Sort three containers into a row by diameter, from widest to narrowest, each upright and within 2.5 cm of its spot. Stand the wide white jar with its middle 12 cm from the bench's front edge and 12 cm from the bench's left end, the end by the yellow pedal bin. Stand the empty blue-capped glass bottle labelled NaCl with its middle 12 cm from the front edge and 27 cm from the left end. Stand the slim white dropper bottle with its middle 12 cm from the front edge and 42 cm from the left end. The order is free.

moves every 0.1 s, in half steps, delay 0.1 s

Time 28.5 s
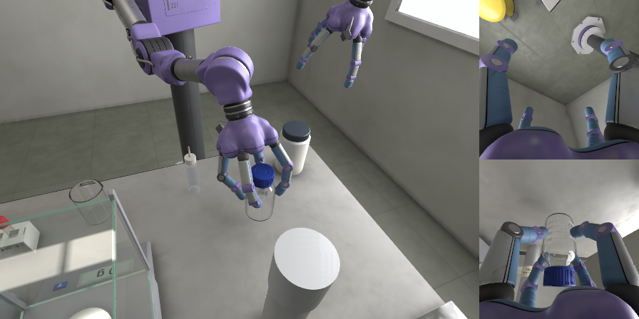C543 R514619349527588462594467489066t500457678i543500678m501543679r457500678 L575585458487596526409499460195t500610679i610500679m500390679r390500679

R476498598503504503500
R474498603503504503500
R474508603503504503500m497463482r536503483
R477522596504504501500
R483532572
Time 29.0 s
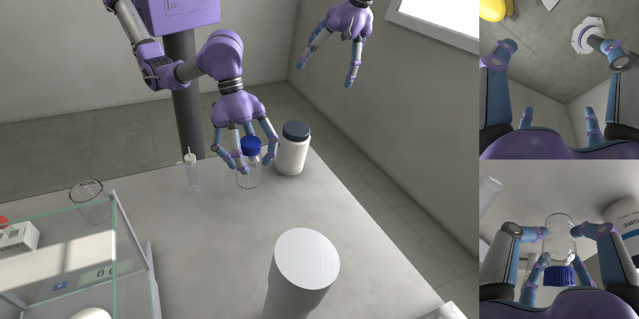C543 R508620375524589461594468485066t500458678i543500678m501543679r457500678 L575585458487596526409499459195t500610679i610500679m500390679r390500679

R491538543
R496534518
R498528506501500503500
R499518502
R499508502502500501500
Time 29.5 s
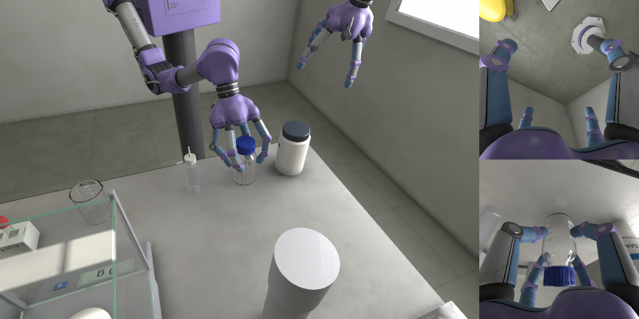C543 R506628383523590462594469484066t500458678i543500678m501543679r457500678 L575585458487596526409499460195t500610679i610500679m500390679r390500679

R500500500
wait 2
Rt500518493i476499490m497475490r525502490
R500500500t500504498i494500498m499494498r506501498
R500498500t500498500i501500500m500501500r499500500
R500492500t500496500i503500500m500503500r497500500
R500472500t500494500i506500500m500506500r494500500
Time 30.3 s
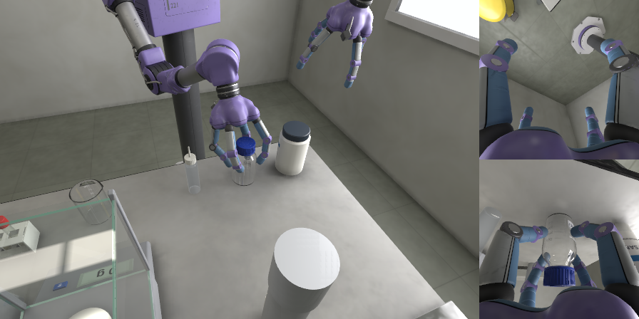C543 R506628383523590463594469484069t500456679i545500678m501545679r455500679 L575585458487596526409499460195t500610679i610500679m500390679r390500679

R500446500t500484500i517500500m499516500r484501500
R499422502t500487500i514500500m499513500r487500500
R496404505498500499500i509500500
R489398513491496495500i502500500r497500500
R479402522487492489500
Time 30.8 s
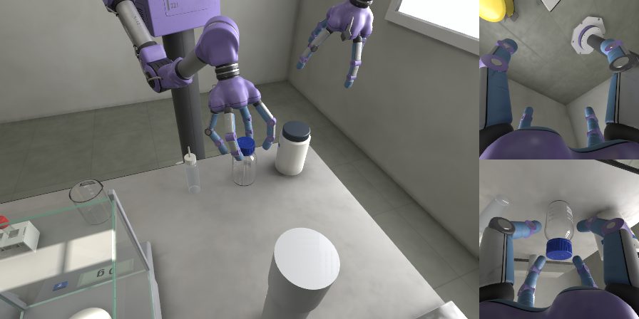C543 R506612384523589462594469484099t500440679i560500679m500559679r441500679 L575585458487596526409499460195t500610679i610500679m500390679r390500679

R468408535482488485500
R460416545478486484500
R454426552478486484500
R451436553480488484500
R459452545485492488500
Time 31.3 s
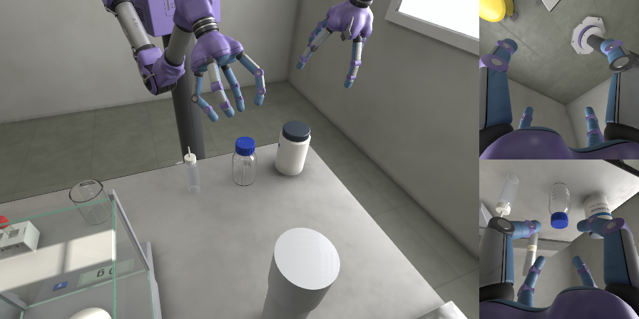C543 R498588393539578450590456500100t500440679i560500679m500560679r440500679 L575585458487596526409499460195t500610679i610500679m500390679r390500679

R471466534492496493500
R485484518
hold
hold
R500500500
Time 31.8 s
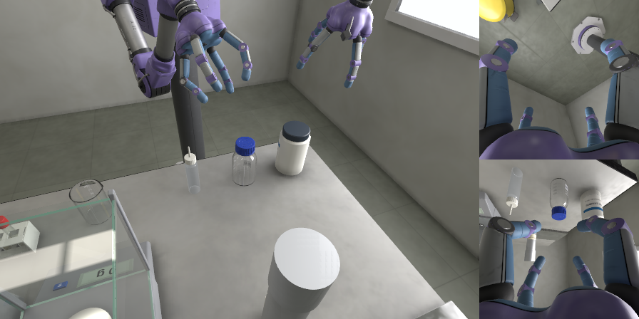C543 R492580400545571446587451507100t500440679i560500679m500560679r440500679 L575585458487596526409499460195t500610679i610500679m500390679r390500679

hold
hold
hold
hold
hold
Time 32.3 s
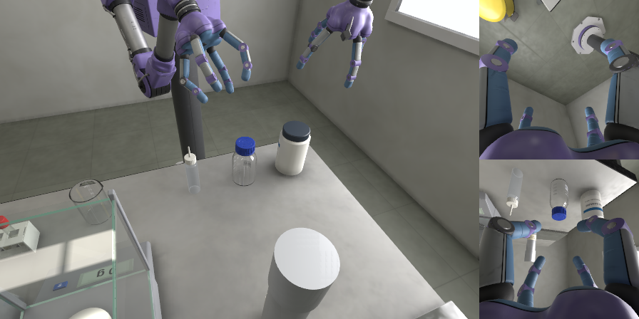C543 R492580400545572446587451507100t500440679i560500679m500560679r440500679 L575585458487596526409499460195t500610679i610500679m500390679r390500679

hold
hold
hold
hold
hold
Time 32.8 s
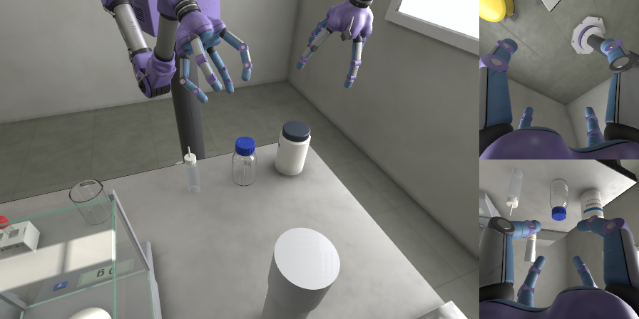C543 R492580400545572447587451507100t500440679i560500679m500560679r440500679 L575585458487596526409499460195t500610679i610500679m500390679r390500679

done
